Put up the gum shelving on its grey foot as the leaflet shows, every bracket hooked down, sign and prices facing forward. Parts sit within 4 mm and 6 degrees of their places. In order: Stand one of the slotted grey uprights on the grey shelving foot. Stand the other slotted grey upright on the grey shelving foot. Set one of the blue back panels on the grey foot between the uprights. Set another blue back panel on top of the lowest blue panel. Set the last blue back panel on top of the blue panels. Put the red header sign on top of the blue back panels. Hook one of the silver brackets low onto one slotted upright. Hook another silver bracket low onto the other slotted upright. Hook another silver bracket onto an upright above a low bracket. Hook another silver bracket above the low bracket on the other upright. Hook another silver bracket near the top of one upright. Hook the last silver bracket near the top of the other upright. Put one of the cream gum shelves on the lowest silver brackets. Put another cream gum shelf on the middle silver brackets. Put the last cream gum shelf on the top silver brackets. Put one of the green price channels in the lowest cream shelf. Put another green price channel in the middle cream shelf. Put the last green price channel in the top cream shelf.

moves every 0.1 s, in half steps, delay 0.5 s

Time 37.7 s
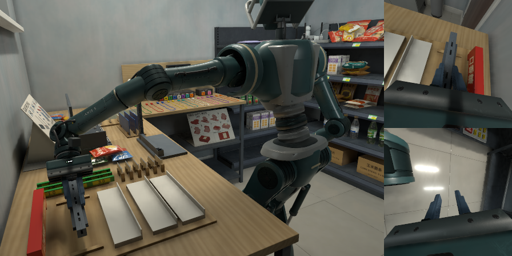C517 R599690601457587524440453564033e660597541 L426601404531571438412498453019e477530445

B500499502
B501497506
L500498502502500500500 B503494513
B504490521
B505486528
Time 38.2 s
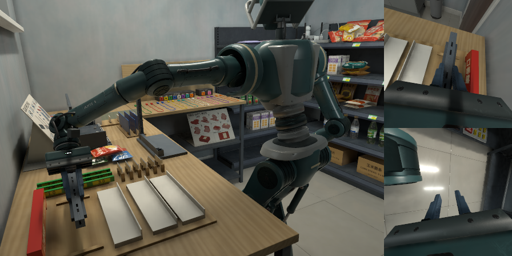C517 R599690601457587524440453564033e660597541 L426598404531571437411498454019e478528444

B507483535
B508480541
B510477548
L500498500 B511475553
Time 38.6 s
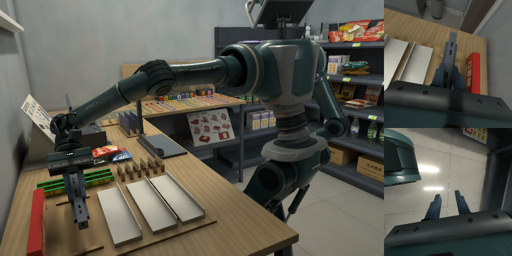C517 R598690603457587523438453562033e660597546 L430598402533572438413498452019e482528442

B512472558
B513470562
B514468567
B515467571
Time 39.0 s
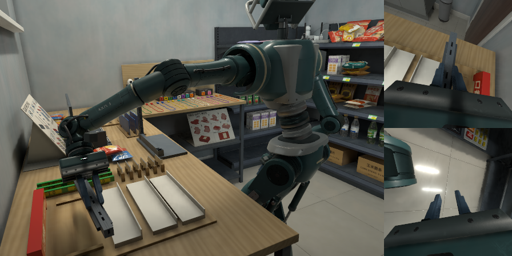C517 R593690609455587519432453556033e661597557 L445598393538572442417498444019e492528438

B516465574
B517464577
B517463578
B517462581
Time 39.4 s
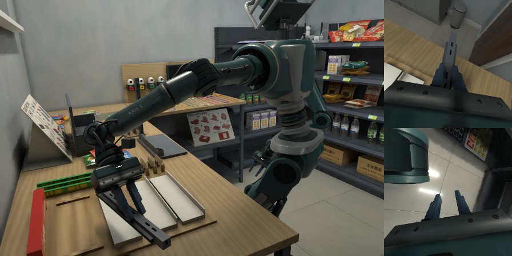C517 R583690620452587511424453544033e659597580 L474598381548572449428498430019e513528434

B517462581
B518462581
B518462580
B517463579
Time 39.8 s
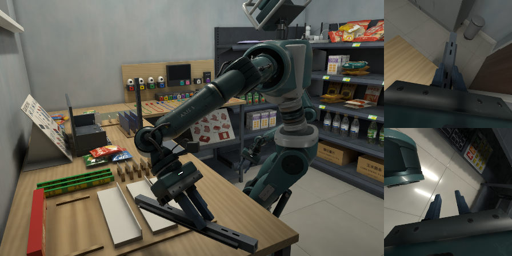C517 R566690631451587499415453524033e647597615 L519598374559572463448498415019e547528434

B516464577
B516464575
B515466571
B514468567
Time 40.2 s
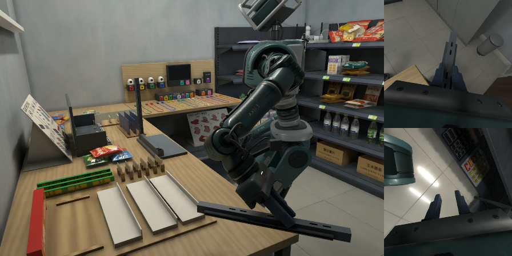C517 R549690638452587488412453505033e634597636 L559598376565572476467498406019e569528440

B514470564
B513472559
B511475553
B509477548
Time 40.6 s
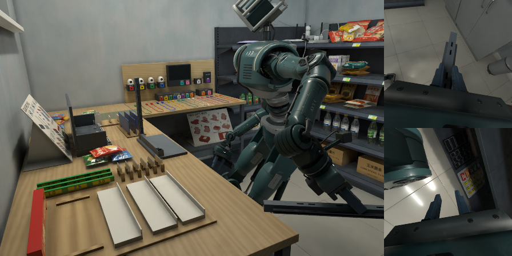C517 R529690640456587478413453484033e613597658 L600598388569572492490498401019e595528453

B508480542
B507483535
B506486528
B504489522
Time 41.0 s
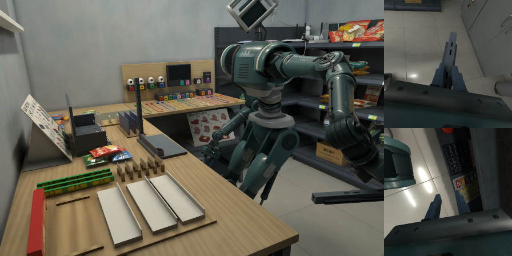C517 R513690639461587470418453468033e592597673 L630598405569572505509498400019e613528467

B502493515
B501497508
hold
hold
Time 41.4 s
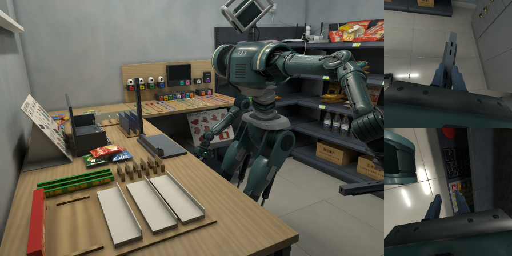C517 R502690636466587465423453457033e574597681 L650598420568572515523498403019e626528481

hold
hold
L462500511498500506500
L421502522494498512500
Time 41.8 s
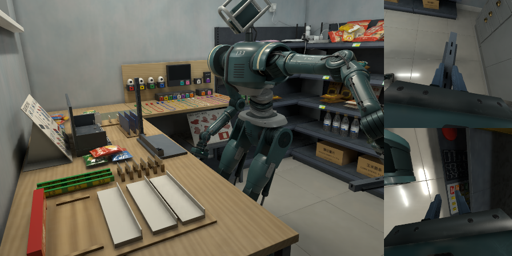C517 R499690635467587463425453454033e570597682 L656598425567572517527498404019e628528484

L393500529492498514500
L383496535490500516500
L375496539488502516500
L375494541486502516500
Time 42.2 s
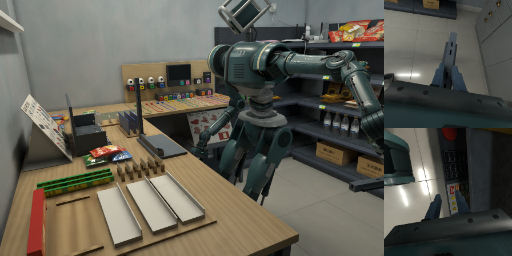C517 R499690635467587463425453454033e570597682 L655598425567572517527498404019e629527484

L375492543486502518500
L377490545486504518500
L377490549484504518500
L377488551481504519500
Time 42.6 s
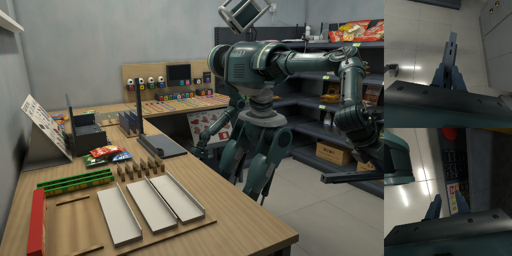C517 R499690635467587463425453454033e570597682 L632598432559580512527494404019e632523486

L379486551481504521500
L379486553483506522500
L378486555481506523500
L380484557481506525500
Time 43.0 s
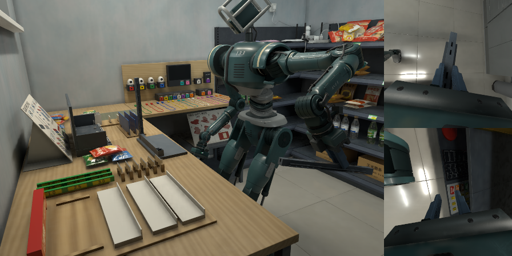C517 R499690635467587463425453454033e570597682 L609596440551586503526488404019e633522487

L382482561481506525500
L384482563481506527500
L384482565481506529500
L386480565483506534500
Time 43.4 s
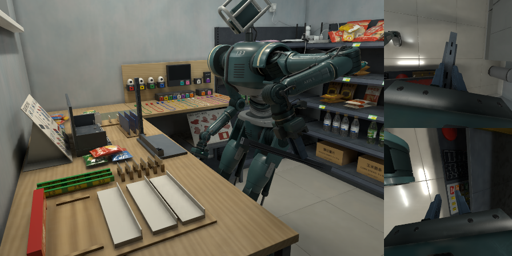C517 R499690635467587463425453454033e570597682 L583593452538592489525479406019e630525485

L386480569485508536500e440526482
L388480571485508536500e434528484
L390478575485506538500
L392480577487504540500
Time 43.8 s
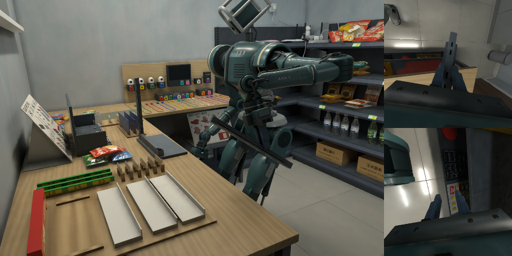C517 R499690635467587463425453454033e570597682 L555589467517595473526469409019e619533480

L392482581491506544500
L394486583493506544500
L398492587495504544500
L399498591499502544500e409546522
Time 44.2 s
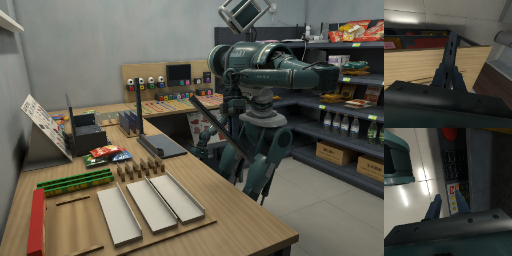C517 R499690635467587463425453454033e570598682 L533585480494593463529466411019e608537477

L403504593501502544500e413546530
L405510593503502544500e415550542
L409518596505500542500
L417522596507498538500
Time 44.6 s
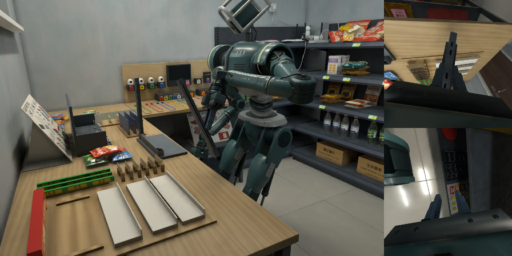C517 R499690635467587463425453454033e570597682 L508581500462582456538471412019e585550479

L430520584507500534500
L446516567503500528500e457534545
L471510535502500516500
L492504512
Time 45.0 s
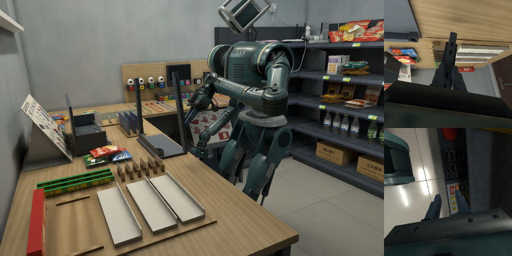C517 R499690635467587463425453454033e570597682 L487583520438566458544485412019e567561487

hold
hold
hold
hold
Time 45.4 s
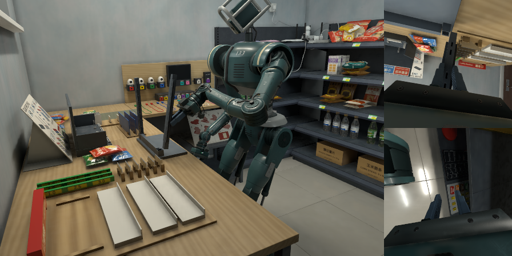C517 R499690635467587463425453454033e570597682 L474587537424552460547500412019e557569497

L500500498
L500500496
hold
hold
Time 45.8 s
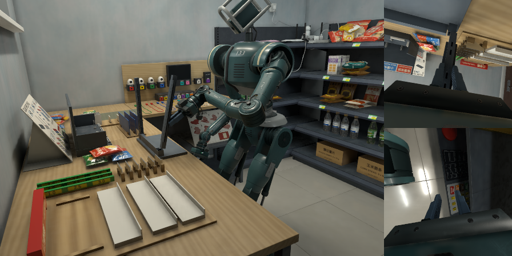C517 R499690635467587463425453454033e570597682 L473587537424551460547500412019e557569497

hold
L492500500
L484500500
L480500499502500502500
L482502498
L490506498
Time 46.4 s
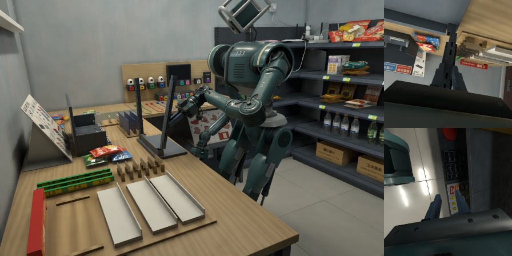C517 R499690635467587463425453454033e570597682 L473587537424552460547500412019e557569497

L498510500
L502508502
L504504502
L504502502500498498500
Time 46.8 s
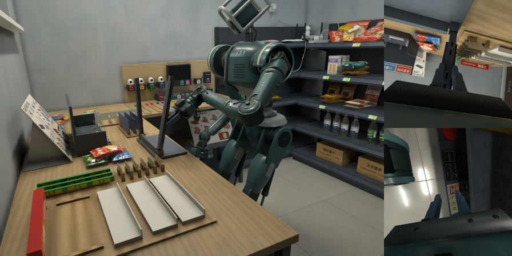C517 R499690635467587463425453454033e570597682 L470588536424551460547501412019e556569498

L504502502502498494500
L496500498506500488500
L486498492510500482500
L480498489511500480500
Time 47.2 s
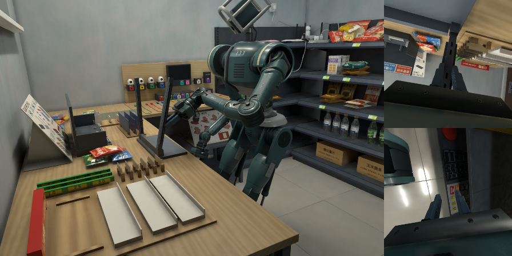C517 R499690635467587463425453454033e570597682 L469589536424551460547501412019e556570498

L480502487511500480500
L480504487508500484500
L484506490506500488500
hold
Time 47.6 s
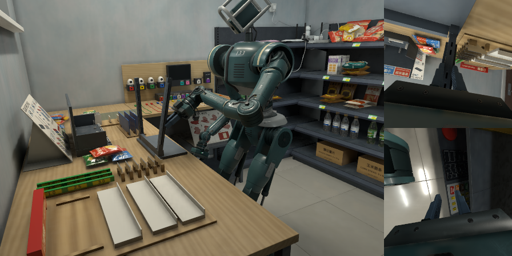C517 R499690635467587463425453454033e570597682 L469589536428559463547502412019e555568498

L496498498
hold
hold
L502510500e502498498
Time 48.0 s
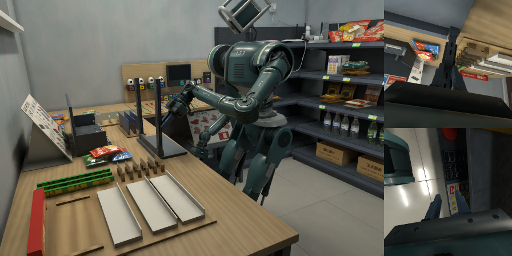C517 R499690635467587463425453454033e570597682 L465590534437571468547502412019e551566499

L502522502
L504524502
L502518502
L502508500
hold
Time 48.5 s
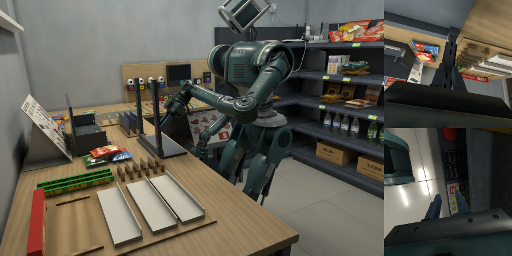C517 R499690635467587463425453454033e570597682 L464590534437571468547502412019e551566499

hold
L500506500500500498515
hold
hold
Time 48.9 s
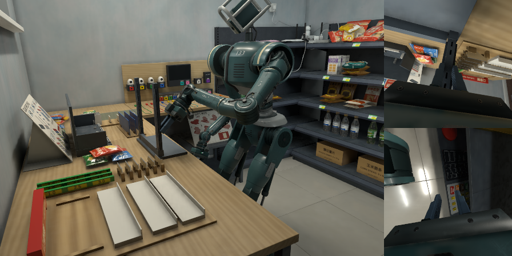C517 R499690635467587463425453454033e570597682 L465594534437570467547501412019e552567499

hold
hold
hold
R484478502492490498491 L524484513
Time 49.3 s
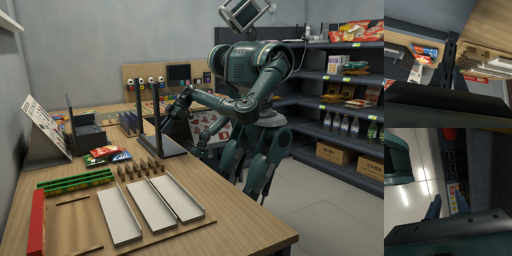C517 R499690635467587463425453454033e570597682 L465595534437570467547501412033e552567499

R466452503484478496500 L549470525502500498500
R450426507478468491500 L569480528512498490500
R444408508476462485500e389462599 L581504522524498483500e533506481
R442394508481460481500e390460579 L592534515537500473500
R446390509485462480500e399462553 L596558507545502465500
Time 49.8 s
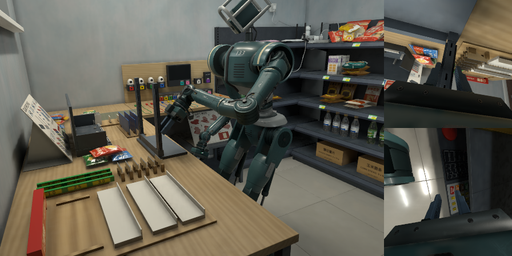C517 R498688635469587461426452453033e568597685 L466594535437570467547501412034e552567499

R448388511493468478500e405462537 L600576503549506465500
R450388511501474476500e407462525 L598586501547508469500
R452388511509478478500e409462518 L590594494543510477500
R452388513515482480500e414462510 L578598490538512485500
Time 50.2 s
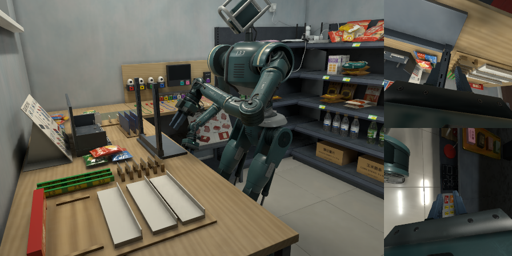C517 R487670637490581443435451442024e547590705 L483594540446582479548510413034e560569495

R452390511519490481500 L566602486530512493500
R448394511520496483500 L556604484524510499500
R442398508522502487500 L552606483518506502500
R434398506524508489500 L550608483512504506500
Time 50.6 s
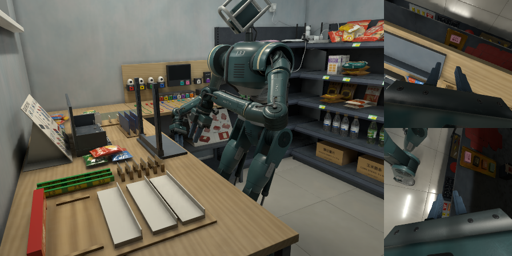C517 R477649639512580442440459431024e532584711 L501609540464593508548525416034e576571490

R424406502522516493500 L550608485506500510500
R412414500522522499500e429484452 L552610485500498512500
R402426493522526503500e427472450 L552608487494494512500
R392436489522530507500e423454452 L556608488488490510500
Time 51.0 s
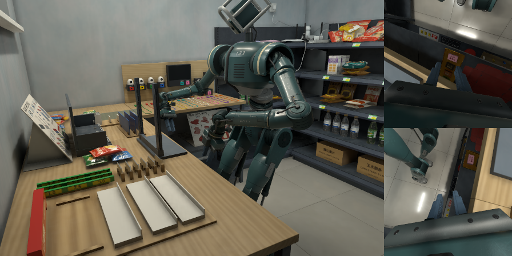C517 R466626641527585455440478423024e514575711 L515632536470590530542541419034e597570487

R384450491524534509500e427452446 L560604490482484510500
R382466491524534511500 L562600492478480509500
R398484491522530513500 L566594494474474505500
R424498492520524511500 L568584492470470503500
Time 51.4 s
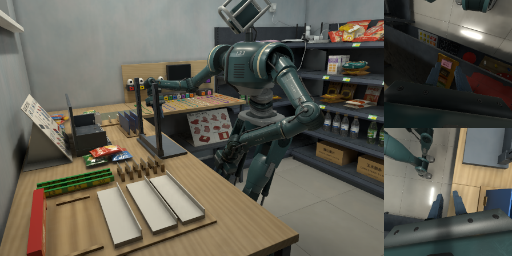C517 R446605642524592468428494431024e493568702 L527658532462587532540546421034e609573491

R458502497512512506500 L562562492472470501500
R484502498 L548542491480476499500
R498502498500500502500 L524520493488486500500
R500502498 L506506496494494500500
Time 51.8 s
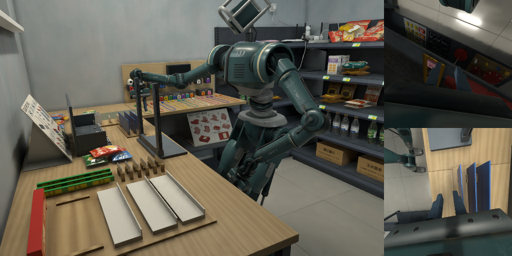C517 R422597640512597480414500450024e479560688 L541681530454588512549536421034e620584505

hold
hold
hold
hold
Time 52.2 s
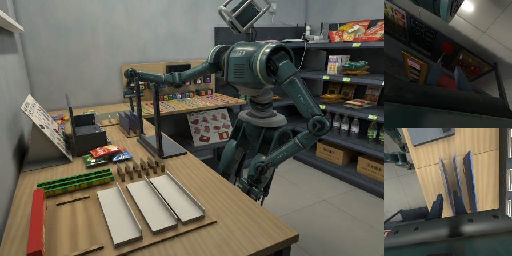C517 R417597640508598485411501455024e476558684 L551691529454588492561525425034e631591524

hold
L498498502
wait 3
R500524502
R500546502
